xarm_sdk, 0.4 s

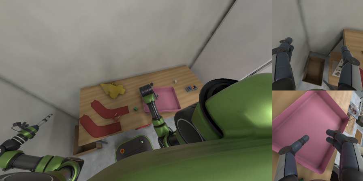R 416 -326 114, -11 -63 -77, -85 -34 41, 45, tips 0 -32 145, 12 31 146, -12 31 147. L 519 549 171, 85 8 -51, 8 -100 -2, 126, tips 0 75 145, 12 -74 147, -12 -74 147. Base. Camera 98 -25 821, 51 -21 -84, -37 -93 0
right.set_servo_cartesian([415.8, -326.4, 114.1, 151.9, -29.7, -53.1])
right.set_gripper_position(305)
right.move_thumb(0.0, -31.8, 145.4)
right.move_index(11.5, 30.5, 146.4)
right.move_middle(-11.5, 30.6, 146.7)
left.set_servo_cartesian([518.7, 549.0, 171.3, -177.4, -59.1, 2.5])
left.set_gripper_position(850)
left.move_thumb(0.0, 75.2, 145.4)
left.move_index(11.5, -74.1, 146.5)
left.move_middle(-11.5, -74.1, 146.5)
base.move(0.0, 0.0, 0.0)

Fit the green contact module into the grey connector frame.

right.set_servo_cartesian([408.1, -188.3, 84.3, 168.2, -25.9, -55.7])
right.set_gripper_position(304)
right.move_thumb(0.0, -31.4, 145.3)
right.move_index(11.5, 30.6, 146.3)
right.move_middle(-11.5, 30.7, 146.3)
left.set_servo_cartesian([518.7, 548.9, 171.4, -177.5, -59.1, 2.4])
